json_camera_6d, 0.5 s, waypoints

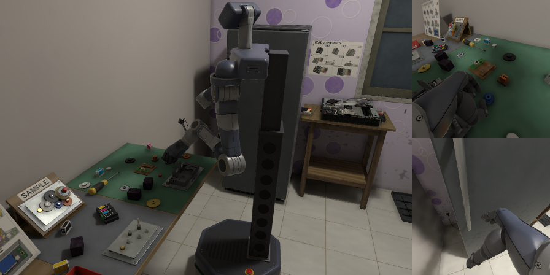R 176 -310 2191, -32 60 73, 80 -24 55, 96, tips 15 -12 123, 21 106 124, 4 106 125, -13 107 122, -28 104 102. L -188 116 1498, -30 69 66, 73 -28 62, 7, tips 17 -31 106, 18 -63 108, 6 -43 74, -10 -40 66, -22 -39 60. Base. Camera 733, 1 -92 -40
{"right": {"position": [0.176, -0.310, 2.191], "rotation": [-0.502, -0.765, 0.404, 0.802, -0.236, 0.548], "gripper": 0.096, "thumb": [0.015, -0.012, 0.123], "index": [0.021, 0.106, 0.124], "middle": [0.004, 0.106, 0.125], "ring": [-0.013, 0.107, 0.122], "little": [-0.028, 0.104, 0.102]}, "left": {"position": [-0.188, 0.116, 1.498], "rotation": [-0.612, -0.668, 0.422, 0.731, -0.277, 0.623], "gripper": 0.007, "thumb": [0.017, -0.031, 0.106], "index": [0.018, -0.063, 0.108], "middle": [0.006, -0.043, 0.074], "ring": [-0.010, -0.040, 0.066], "little": [-0.022, -0.039, 0.060]}, "base": [0.000, 0.000, 0.000]}

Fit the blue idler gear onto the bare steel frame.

{"right": {"position": [0.176, -0.310, 2.192], "rotation": [-0.508, -0.760, 0.405, 0.798, -0.239, 0.553], "gripper": 0.096, "thumb": [0.015, -0.012, 0.123], "index": [0.021, 0.106, 0.124], "middle": [0.004, 0.106, 0.125], "ring": [-0.013, 0.107, 0.122], "little": [-0.028, 0.104, 0.102]}, "left": {"position": [-0.200, 0.131, 1.519], "rotation": [-0.612, -0.669, 0.422, 0.732, -0.276, 0.623], "gripper": 0.007, "thumb": [0.017, -0.031, 0.105], "index": [0.017, -0.063, 0.108], "middle": [0.006, -0.044, 0.074], "ring": [-0.010, -0.040, 0.065], "little": [-0.021, -0.039, 0.060]}, "base": [0.000, 0.000, -0.001]}
